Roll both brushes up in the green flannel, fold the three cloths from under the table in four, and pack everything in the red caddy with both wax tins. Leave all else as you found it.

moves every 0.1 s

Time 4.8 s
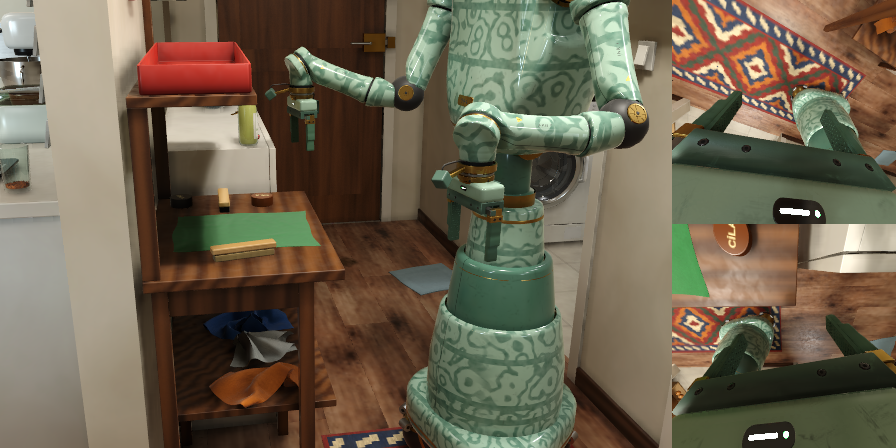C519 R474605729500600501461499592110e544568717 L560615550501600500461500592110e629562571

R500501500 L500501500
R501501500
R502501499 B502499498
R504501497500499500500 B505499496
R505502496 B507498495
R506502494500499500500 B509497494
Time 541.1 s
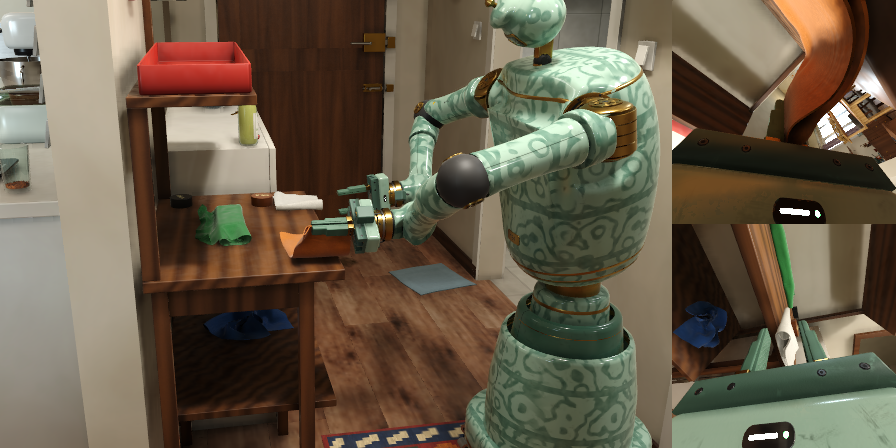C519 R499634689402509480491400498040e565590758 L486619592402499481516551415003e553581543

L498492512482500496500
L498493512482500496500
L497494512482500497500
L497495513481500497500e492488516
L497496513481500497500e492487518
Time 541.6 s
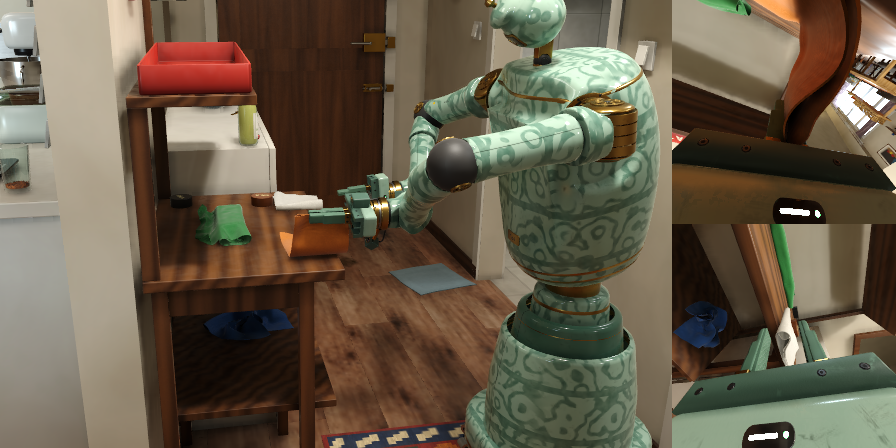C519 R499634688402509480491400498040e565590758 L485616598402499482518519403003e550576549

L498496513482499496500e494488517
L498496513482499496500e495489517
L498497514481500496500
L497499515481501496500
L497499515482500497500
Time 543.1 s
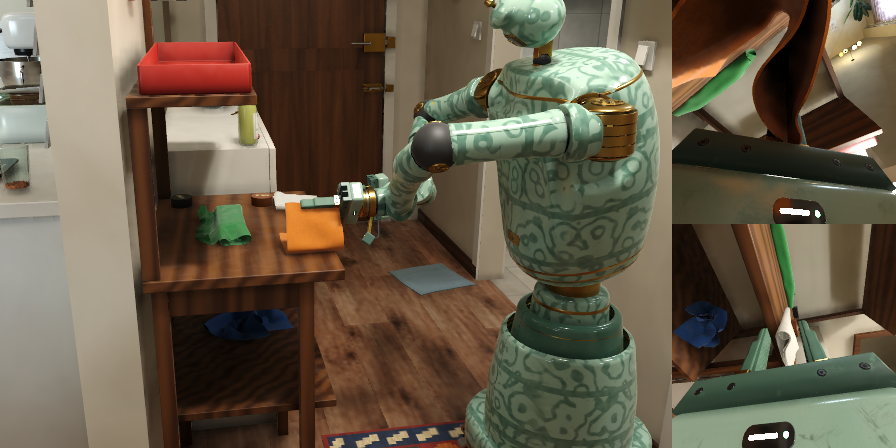C519 R499634689402509480491400498040e565590758 L479616621402500481513425435003e546573574

L498507513484501497500e501510511
L498509512484501497500e502511509
L498509512485500497500e503512510
L498510512486500497500e503513510
L498511512486500497500e503513510
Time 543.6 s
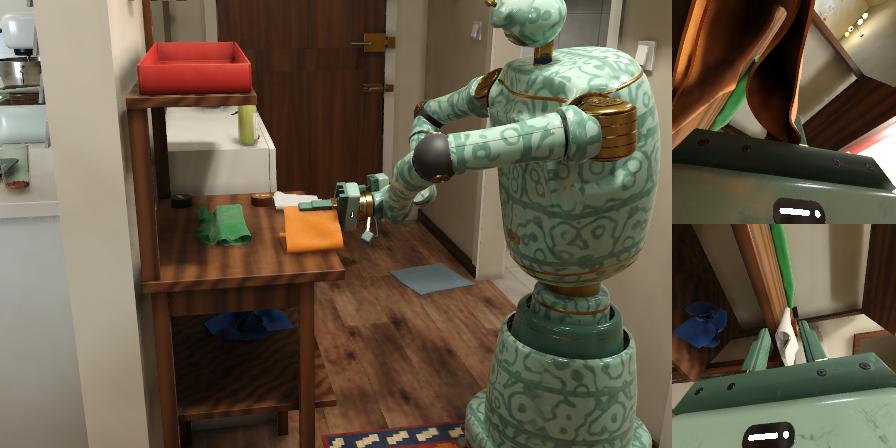C519 R499634689402509480491400498040e565590758 L478620627402500481509411455003e547580580

L498512511486501498500e503513510
L498512510487501498500e504513509
L498511510488500497500e504513509
L498511509488500497500e505513508
L499512508488500498500e505513508
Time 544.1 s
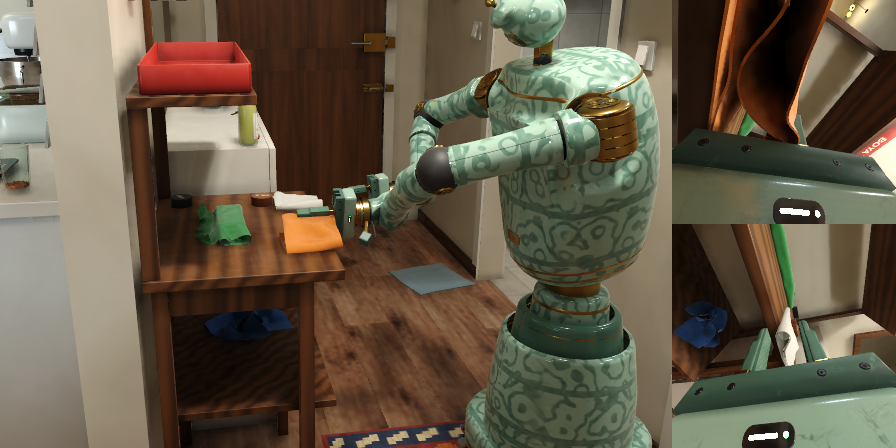C519 R499634689402509480491400498040e565590758 L476626633402500481504402479003e549587585

L499512507489500498500e505513508
L499512507490500498500e505513507
L499511507491501498500e505511507
L499511506492501499500e505508508
L500507503495500499500e503504506
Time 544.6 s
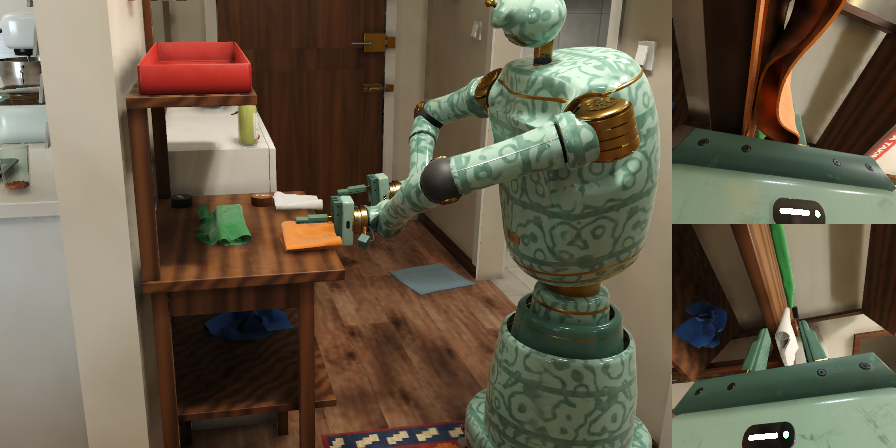C519 R499633689402509480491400498040e565590758 L475632636402499481502400496003e552594589

hold
hold
hold
hold
L499502497
L498504494e500503494
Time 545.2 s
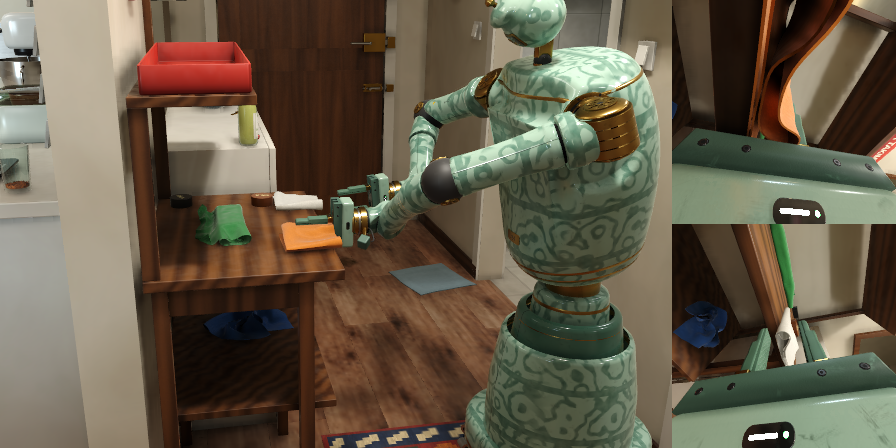C519 R499634689402509480491400498040e565590758 L475632635402500481501400496003e553594590

L498503495e500504495
hold
hold
hold
L501501499500500500510
L501501500500500500505
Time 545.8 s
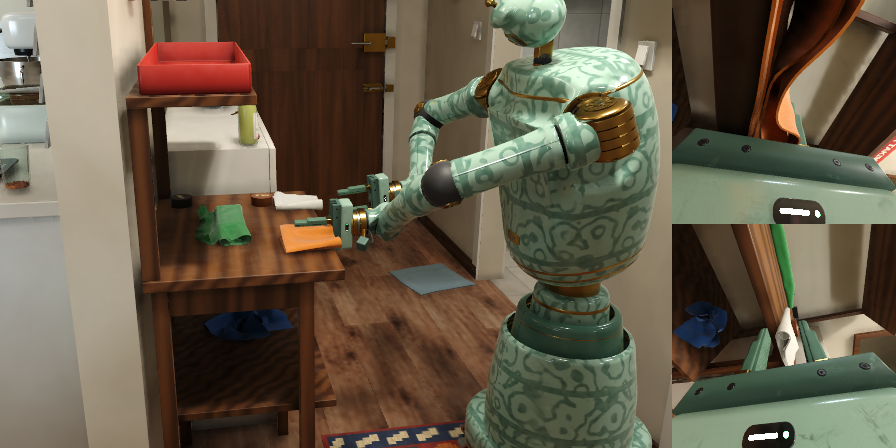C519 R499634689402509480491400498040e565590758 L475633634402500481501400496013e553595588

L501501500
L501501501500500500505e501505498
Le502507497
hold
L500501500499500500500
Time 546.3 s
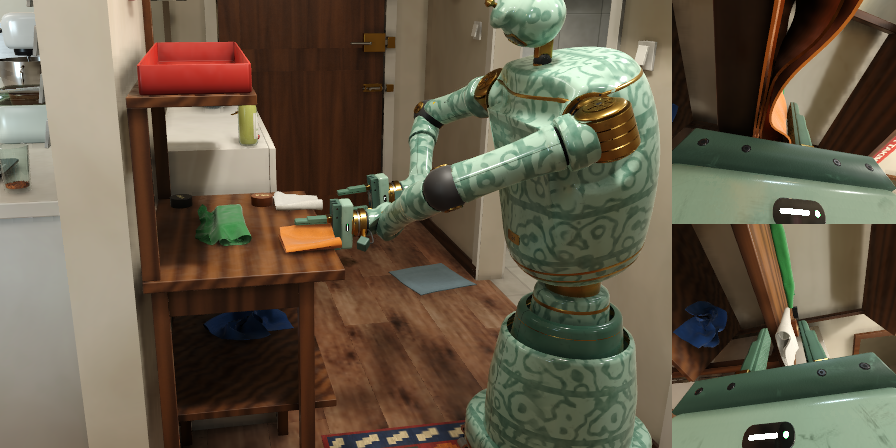C519 R499633689402509480491400498040e565590758 L475633635402500481501400496012e554597588

hold
L501501500
hold
hold
hold
L499500504
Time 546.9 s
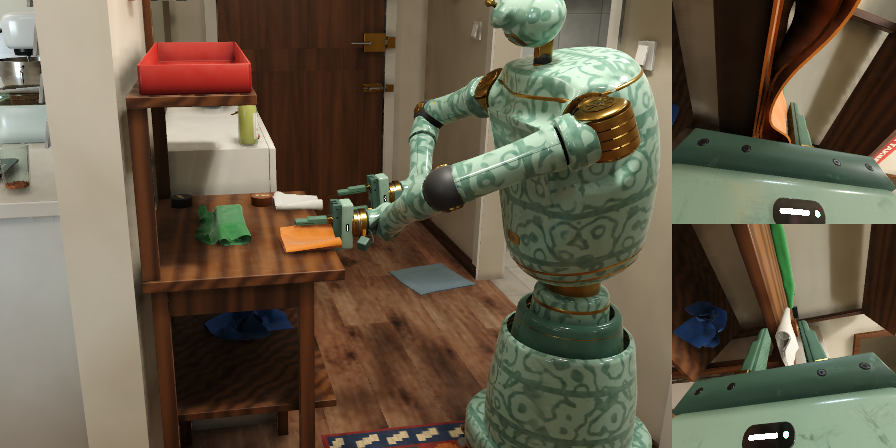C519 R499634689402509480491400498040e565590758 L475633635402500481501400497012e554597588

L499500508e503503508
L499500511501500500500e504505509
L499500510501499500503e504505509
L499500510
L499500510
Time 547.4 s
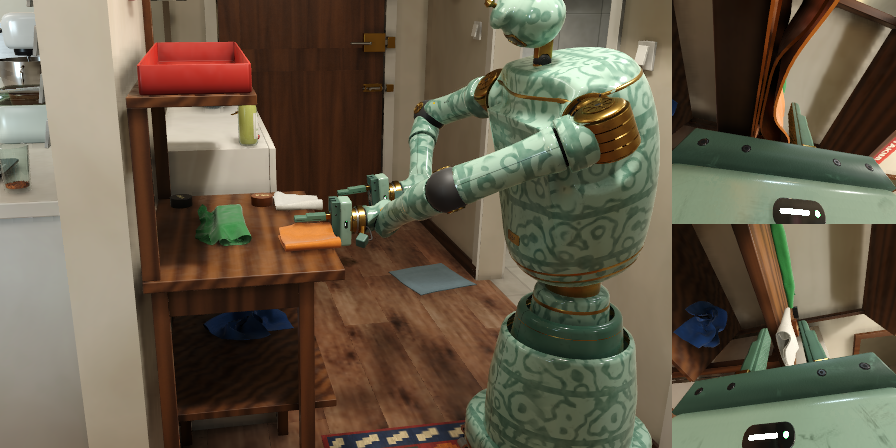C519 R499634689402509480491400498040e565590758 L474633639402500480500400496015e556599593

L500500506
hold
L500501500
hold
hold
hold
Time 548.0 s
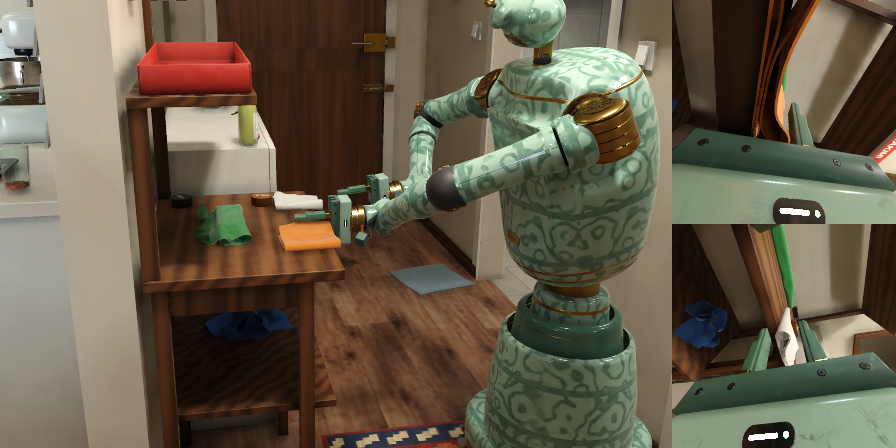C519 R499634689402509480491400498040e565590758 L474633641402500480501400496015e556599595

L500501500500501500485
hold
hold
L501501500
hold
hold
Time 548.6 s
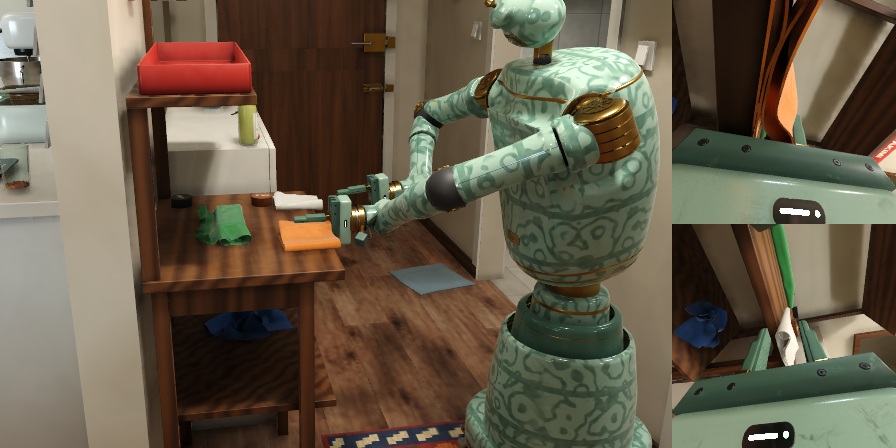C519 R499634689402509480491400498040e565590758 L474633641402500481501400496003e556599594

L500501500
hold
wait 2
L501501494
L502501489501500501500
L502501485502500501500
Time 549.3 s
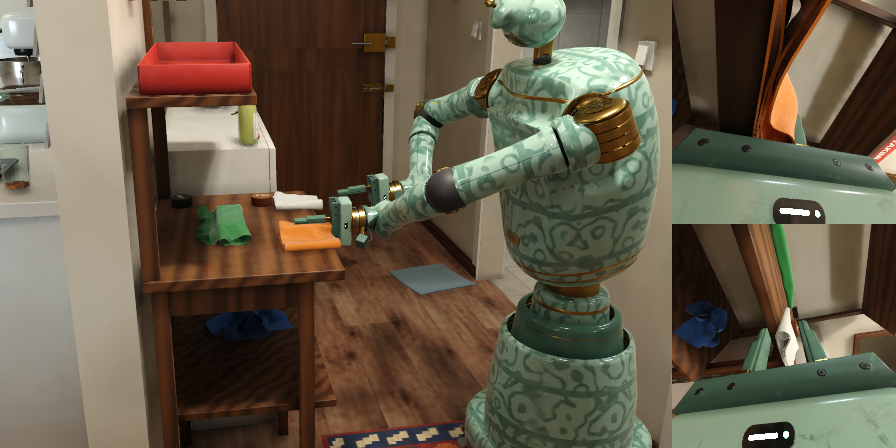C519 R499634689402509480491400498040e565590758 L474633638402500481501400495003e555599591

L502500486502500501500
L502500491
L501501497
hold
hold
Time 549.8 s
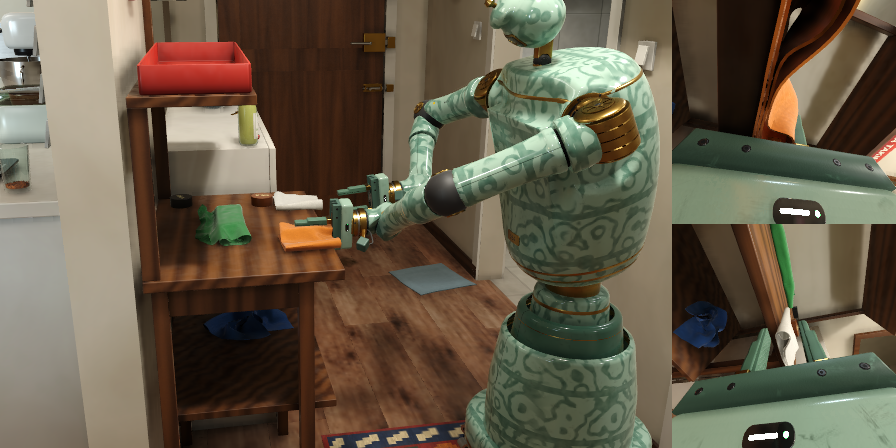C519 R499634689402509480491400498040e565590758 L475633635402499481502400494003e554600587

L500500500504500501510
L500500500508500501511
L500500500511500502500
L501500500512500502500
L501500499514500502500
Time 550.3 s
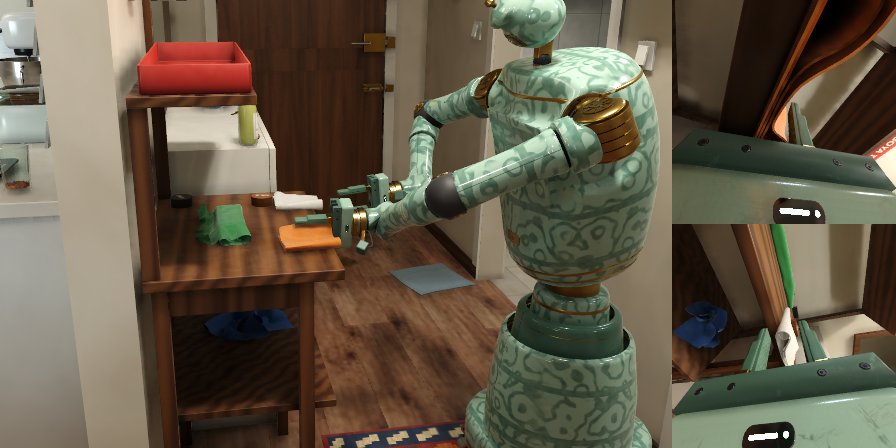C519 R499634689402509480491400498040e565590758 L475633635402500481504403478014e555601586

L501499499515500503504
L500500498516500504500
L500501498516500503500
L501501498517500503500
L501500498518500504504
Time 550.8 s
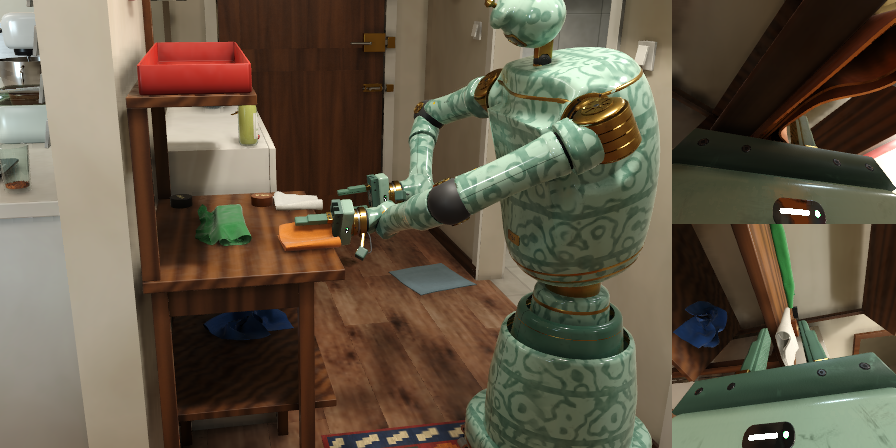C519 R499634689402509480491400498040e565590758 L475632634402500481509414450021e556603584

L501500498518500504500
L501501498518500504503
L501501498518500504500
L501501498518500504500
L501500499517500504500
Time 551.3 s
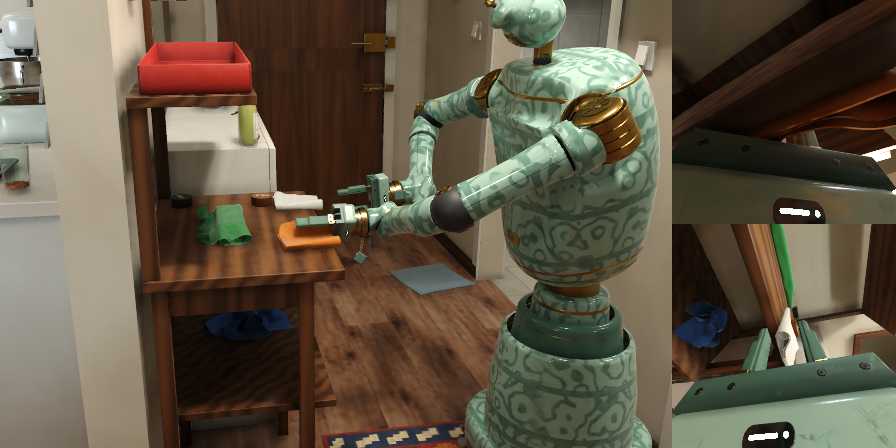C519 R499634689402509480491400498040e565590758 L475632633402500481514435425024e557606582

L501500499517500503503
L501500499516500503500
L501500499515500503500
L500499500514500503500
L500498501513500503503
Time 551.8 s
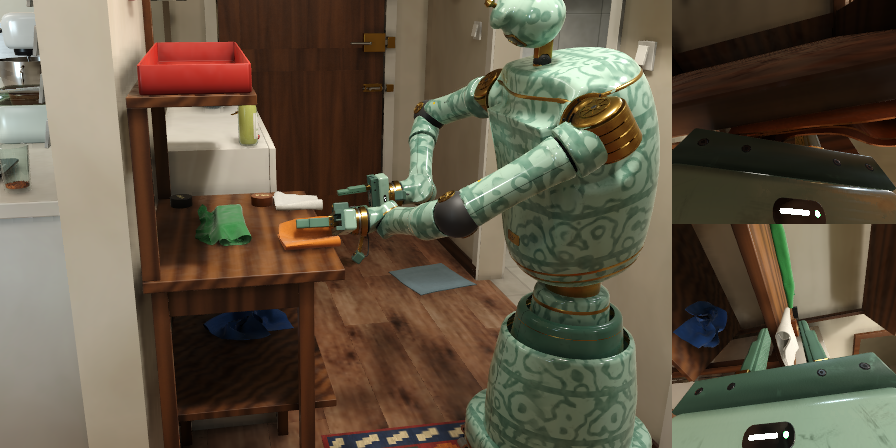C519 R499634689402509480491400498040e565590758 L475631633402500481517459410030e559609581

L501498503511500502500
L501497504509499502500
hold
L500499501
hold
hold
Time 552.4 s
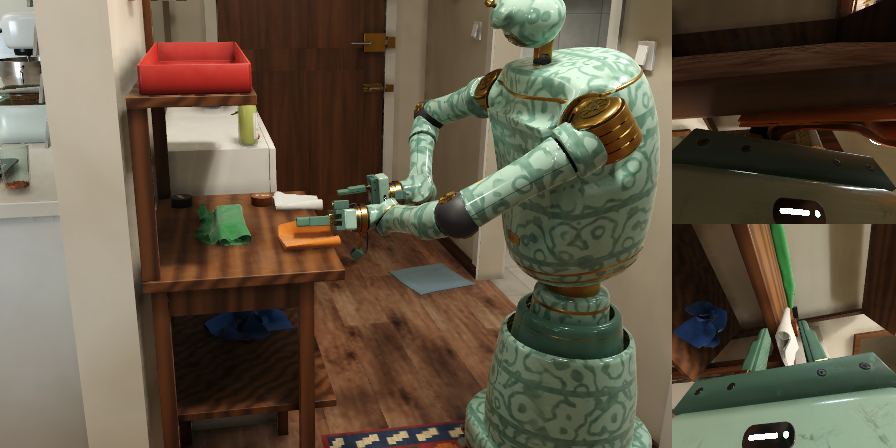C519 R499634689402509480491400498040e565590758 L475630634402500480519469407030e560609583

L500502504500501500485
L499503507500501500470
L499503508
L499503506
L500502504
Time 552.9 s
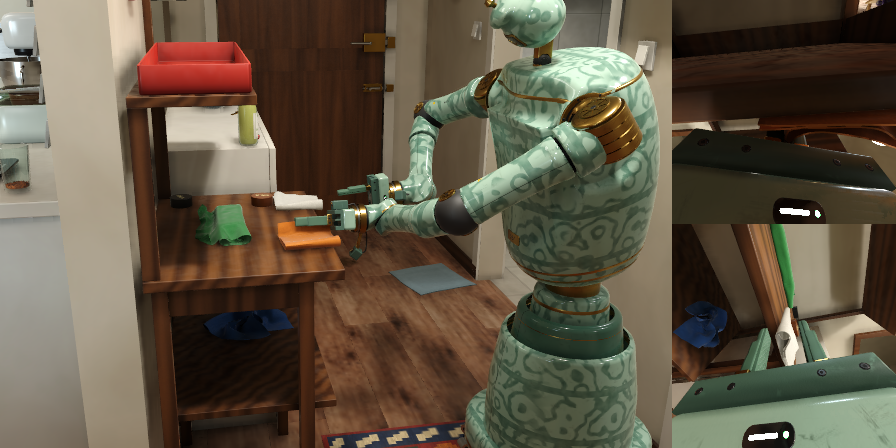C519 R499634689402509480491400498040e565590758 L475631637402500481518469407003e560609586

hold
hold
hold
L501498498498500500500
L501495496495500499500
L501492494493500499500
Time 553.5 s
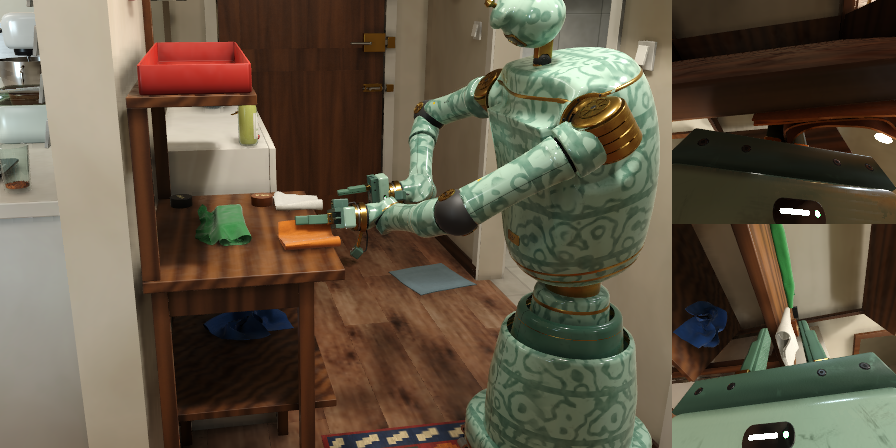C519 R499634689402509480491400498040e565590758 L475630637402500481518466408003e559609585

L501491493492500499500
L501491492491500498500
L501491492490500498500
L501491491490500498500
L502492491489500498500e494491489
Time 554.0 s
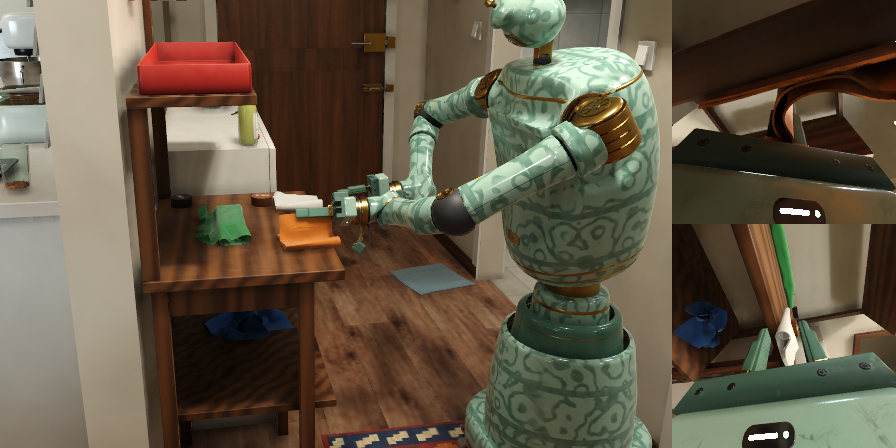C519 R499634689402509480491400498040e565590758 L476625632402501481516449415003e557607579

L502492491488500498500
L503492490488500498500
L503493489488500498500
L502493489487500498500
L502494490487499498500
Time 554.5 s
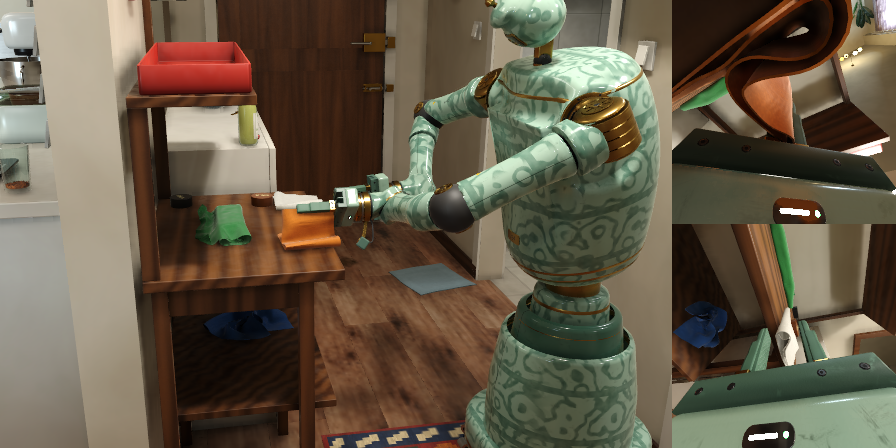C519 R499634689402509480491400498040e565590758 L477621627402500482513433427003e555603572

L502495492487499498500
L501497495487500498500
L500500498487500498500
L500502501487500497500
L500505503488500497500
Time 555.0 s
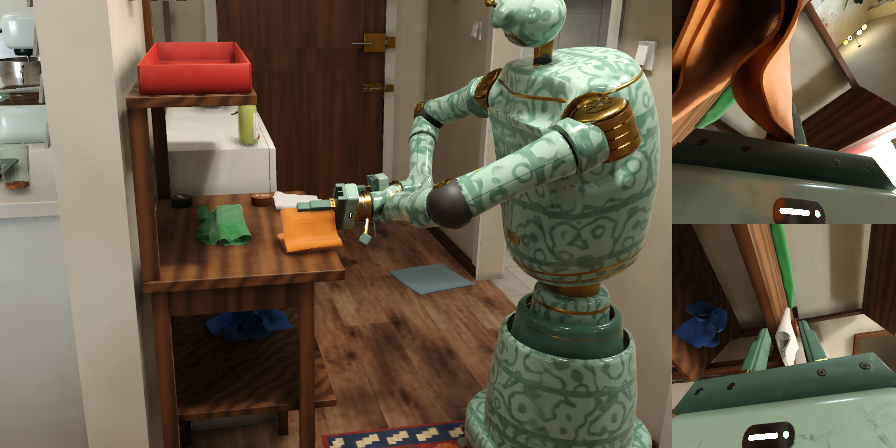C519 R499634689402509480491400498040e565590758 L477620625402500481510416447003e554600570

L499506505488500498500
L499508506488500498500
L499509507488500497500
L499510507489500497500
L499510507489500498500
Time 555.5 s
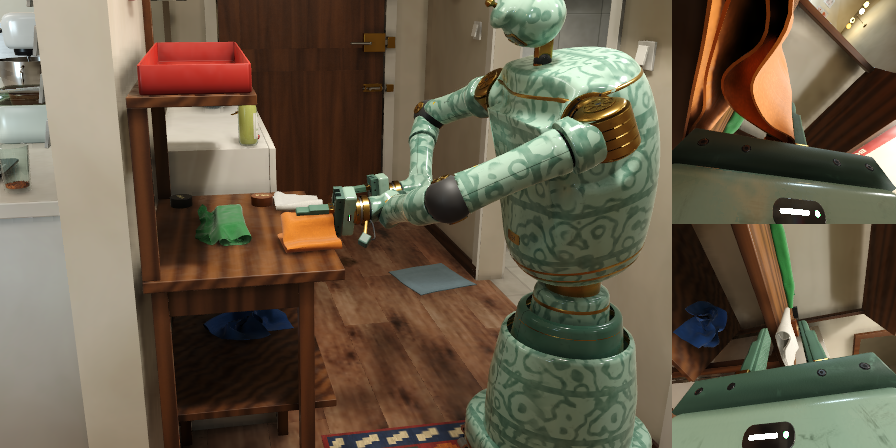C519 R499634689402509480491400498040e565590758 L476624629402500481507406466003e553599575

L499511508490500498500
L499514509491500498500
L499516510492500498500
L499516510493500499500
L499514508494500499500
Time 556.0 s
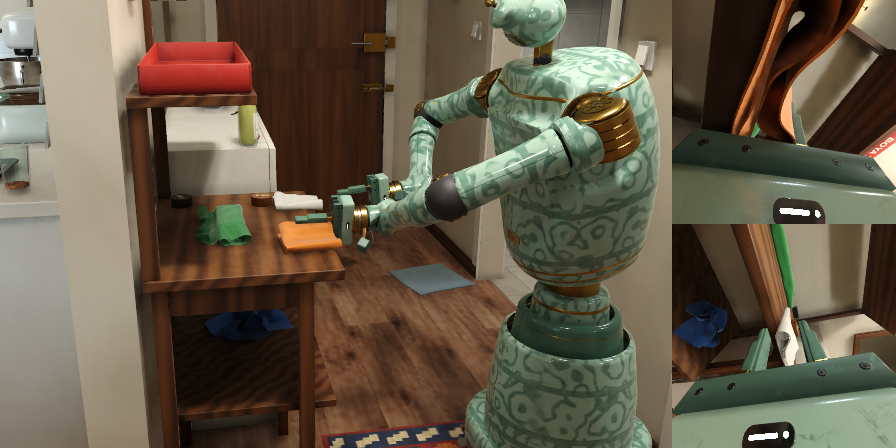C519 R499634689402509480491400498040e565590758 L475630633402500481504402480003e554600583

L500509505
hold
hold
L500501500
hold
hold
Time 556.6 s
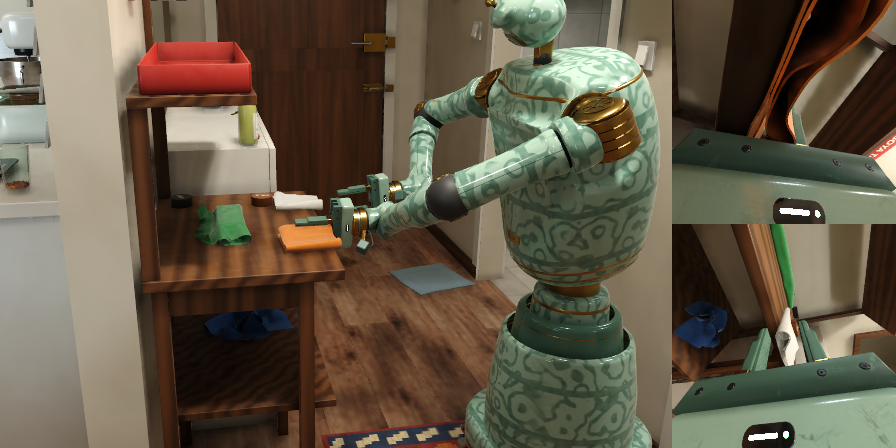C519 R499634689402509480491400498040e565590758 L475632634402500481504402482003e555601585

L500501502499500499500
L500502505497500499500
L499502506497500499500
L499503506497500499500
hold
